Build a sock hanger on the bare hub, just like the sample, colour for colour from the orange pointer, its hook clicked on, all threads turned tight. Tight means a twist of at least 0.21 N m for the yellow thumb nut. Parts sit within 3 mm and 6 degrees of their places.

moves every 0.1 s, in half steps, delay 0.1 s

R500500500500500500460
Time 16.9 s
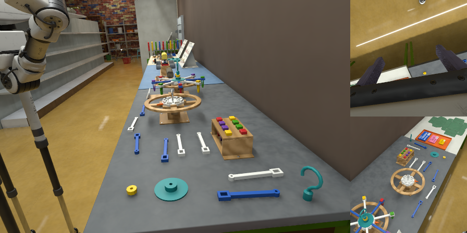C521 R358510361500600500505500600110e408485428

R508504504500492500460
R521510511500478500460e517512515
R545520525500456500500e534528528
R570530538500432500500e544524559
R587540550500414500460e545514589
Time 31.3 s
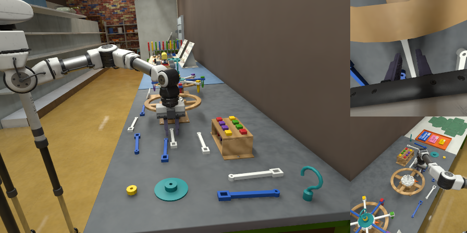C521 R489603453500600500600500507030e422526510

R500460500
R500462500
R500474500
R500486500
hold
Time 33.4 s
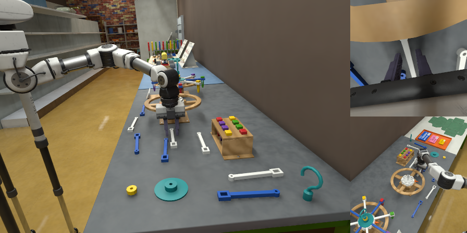C521 R489604453500600500600500507028e422526510

hold
hold
hold
hold
R500500500500500500519
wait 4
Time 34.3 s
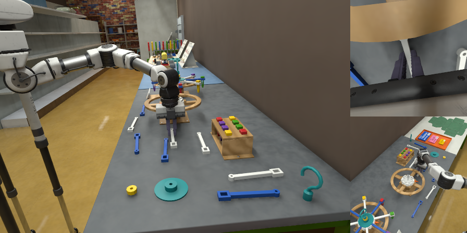C521 R489604453500600500600500507019e422526510

hold
R500494500
R500486500
R500474500
R500460500
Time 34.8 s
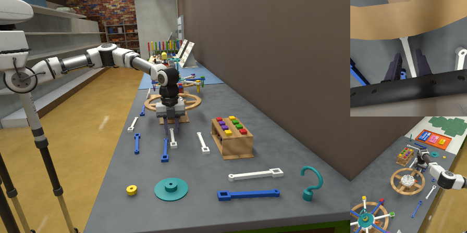C521 R489602453500600500600500507030e422525510

R500460500
R500474500
R500488500
R500494500
hold
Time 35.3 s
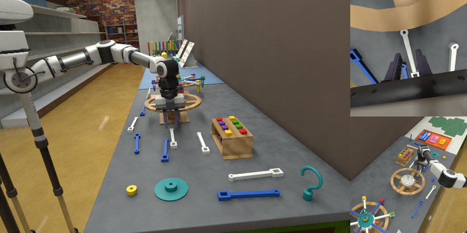C521 R489595453500600500600500507030e421521510

hold
hold
R500506500
R500512500
R502522500
R502528500
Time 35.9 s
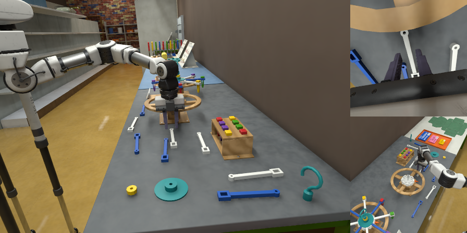C521 R489596453500600500600500507030e421522510

R500532500
R500530500
R500522498
R500514498
hold
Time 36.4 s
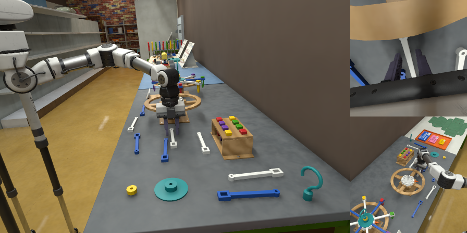C521 R490603453500600500600500507030e422525509

hold
R500500500500500500470
hold
hold
hold
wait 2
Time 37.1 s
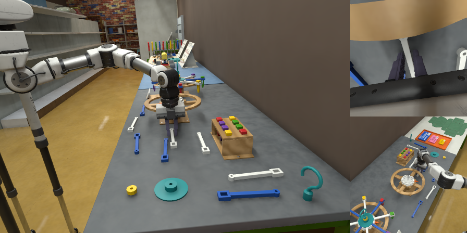C521 R490604453500600500600500507012e422526509

hold
hold
R500492500
R500482496
R501466490
R501450484
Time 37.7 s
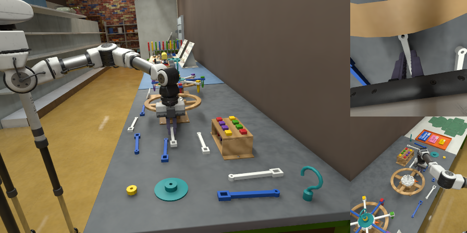C521 R489601453500600500600500507011e422525509

R499426484
R499406492500498500500
R504394506498492500500
R510396527496484500500
R519416555494468500500
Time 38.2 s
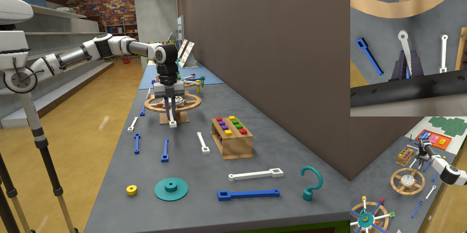C521 R490579452501600500599499511011e420515508

R527434584490454499500
R534448600488444497500
R537454609490438495500e474498534
R537460607490438493500e476496529
R534464598492444494500e481492521
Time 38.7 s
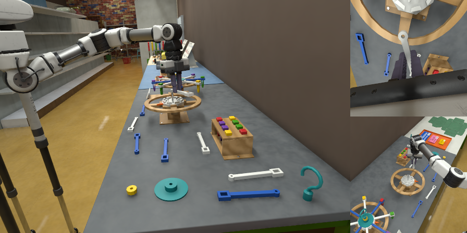C521 R498563475505600492584500554011e414509515

R525470574494458496500
R517480549496474496500
R511492523498488498500
R503498508
hold
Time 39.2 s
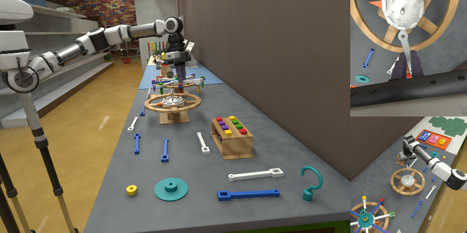C521 R504557489511599490566500575011e411508518

R500500500502500500500
R500502500
R502512500
R502524502
R504542504500500498500
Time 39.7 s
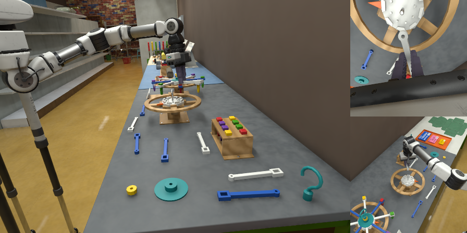C521 R504559489511599491566500575011e411508518

R506556506
R504562504
R502558502
R500544502
R500530500
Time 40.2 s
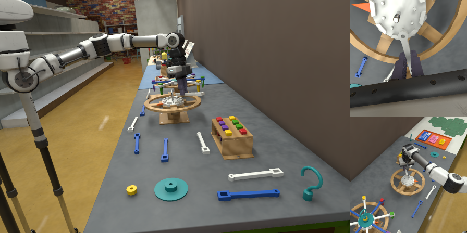C521 R505573490512599491566499575011e411514520

R500514500
hold
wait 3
R500502498
hold
R498506498500498502500
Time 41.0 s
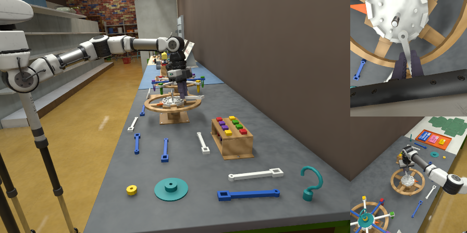C521 R505576490512599491566499575011e411516521

R498508500
R500510500502500502500
R500510500506500506500
R500512500507500508500
R500512500509500511500
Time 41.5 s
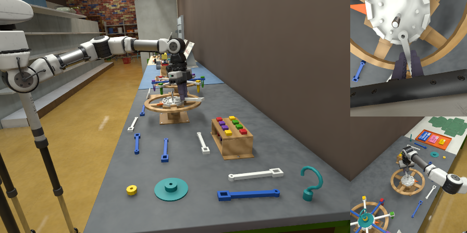C521 R504578490509599492565500576011e413517520

R500510498509500511500
R500510498509502511500
R500510500507502508500
R500510500
hold
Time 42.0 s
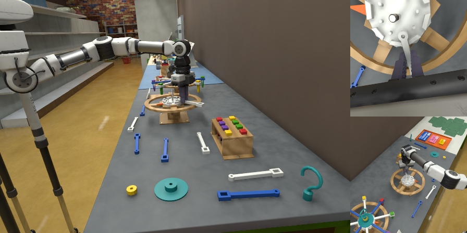C521 R505581490500600500566500575011e418518513

R500504500
hold
hold
R500500500
hold
hold
hold
R500500500500500500519
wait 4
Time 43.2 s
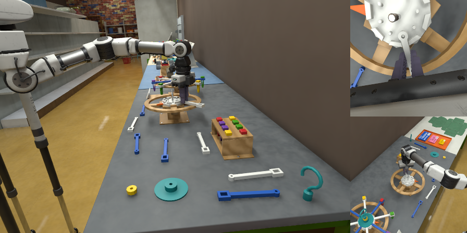C521 R505581490500600501566500575011e418518513

hold
R500498500
R500490498
R495478486500504500500
R488470463500514500500
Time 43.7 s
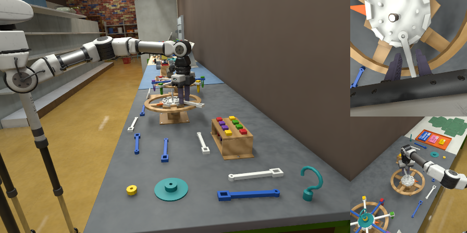C521 R505580490500600501566500575030e418517513

R478470434500528500500
R470482402500540500500
R463498383500548500500
R460514377500550500500
R461528381498548500500
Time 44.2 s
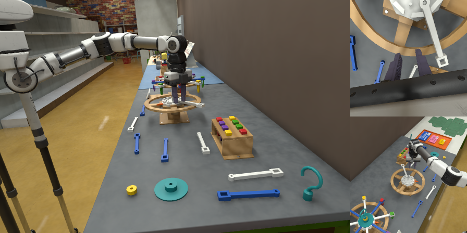C521 R498575470500600501584499554030e418513511

R463548383498546502500
R465564390500544502500
R466568396500542500500
R470560408500538500500
R476544432500528500500
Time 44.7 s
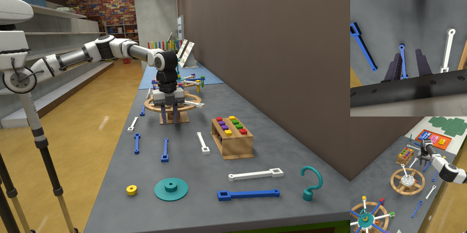C521 R488588441500600501599500515030e424517502

R487528459498516500500
R495512484
R498502496500502500500
hold
hold
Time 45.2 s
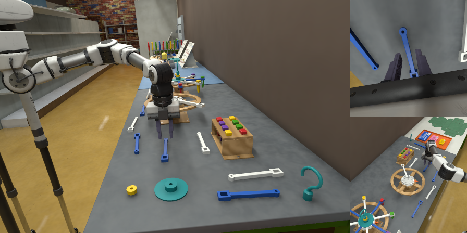C521 R484595431500600500600500501030e427521498

R500506502
R500512502
R498520502498500500500
R496526502
R498530502
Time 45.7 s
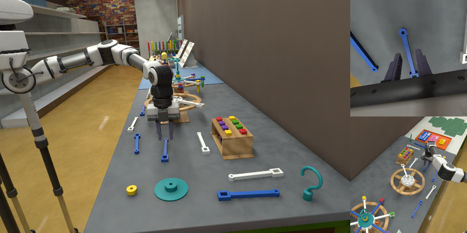C521 R484597431500600500600500501030e427522498

R500530500
R500522498
R498514500
hold
R500502500
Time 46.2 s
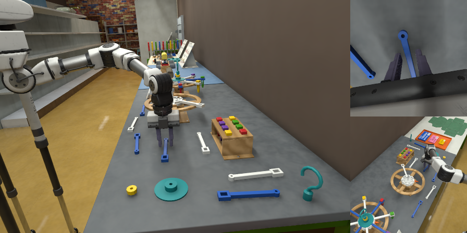C521 R484603431500600500600500501030e427525498

hold
R500500500500500500470
hold
hold
hold
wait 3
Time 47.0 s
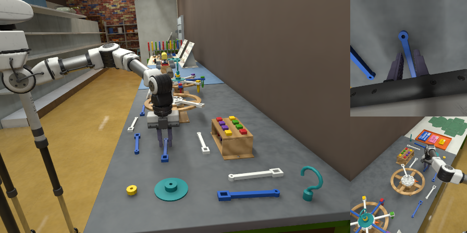C521 R484604431500600500600500501016e427525498

hold
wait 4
R500490502
R502478506
R503456518498500500500
R504436534496498500500
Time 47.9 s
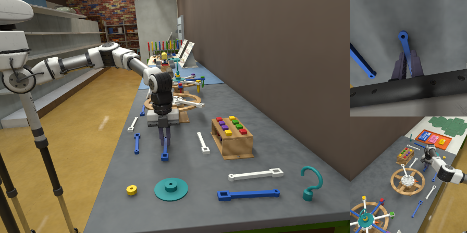C521 R484602432500600500600500501011e427524499

R507416553496498500500e473468540
R510408565494498502500
R511412577494498502500
R511424583494496500500
R512444593494496500500
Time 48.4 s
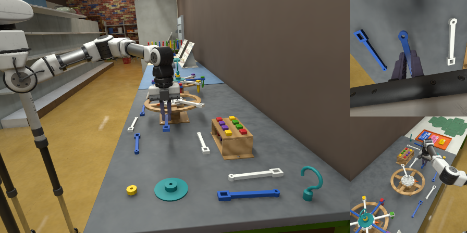C521 R486581446500600495600500503011e420515509

R516466603492496499500
R517484613490496501500
R517496615490496501500
R514506599492498499500
R511514577494498500500
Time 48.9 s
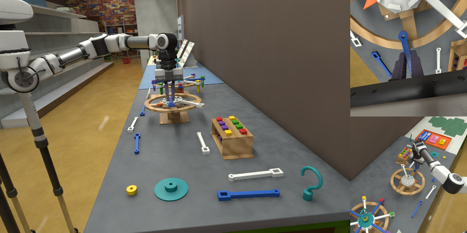C521 R490572473500599488600500506011e410515522

R507516547
R503516522
R502510506
hold
hold
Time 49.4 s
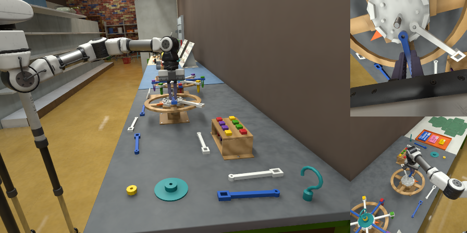C521 R492576485501599485600500507011e408518526

hold
R500500498500500498500
R500502496502500498500
R500504498
R500508498
R500510500502500500500
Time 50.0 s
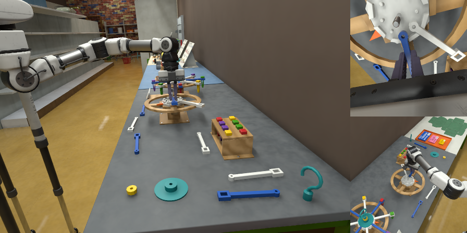C521 R492576484502599486600499507011e408518526

R500512498506500500500
R500510498512500501500
R500510500514502501500
R500510500516500501500
R500510498516500501500
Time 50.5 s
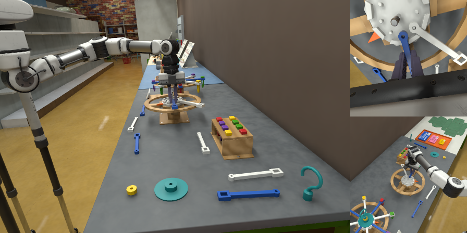C521 R492579484501600493600499507011e409517524

R500510498512500501500
R500510500
R500508500
hold
hold
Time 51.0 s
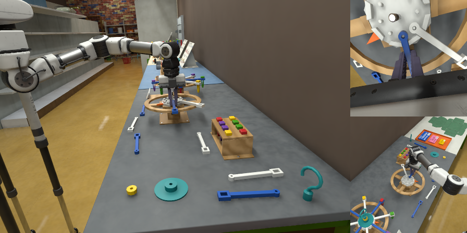C521 R492581484501600501600499507011e411516522

R500500500
hold
hold
hold
R500500500500500500519
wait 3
